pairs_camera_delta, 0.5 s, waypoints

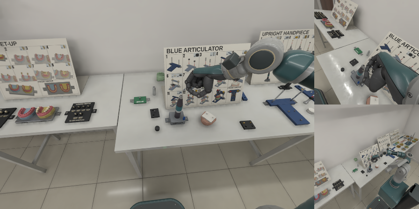R 128 -36 461, -29 74 60, -55 -64 53, 0, tips 18 39 106, 20 51 108, 6 45 64, -10 42 57, -21 41 52. Base. Head -6 49. Camera 520, 0 -66 -75

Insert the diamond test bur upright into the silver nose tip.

position x=-28 y=-40 z=-13 rotation rx=-14.9 ry=-11.2 rz=+28.9 thumb thumb_x=+1 thumb_y=+3 thumb_z=-2 index index_x=+0 index_y=-4 index_z=-3 middle middle_x=+0 middle_y=+0 middle_z=+0 ring ring_x=+1 ring_y=-1 ring_z=+0 little little_x=+0 little_y=+0 little_z=+0
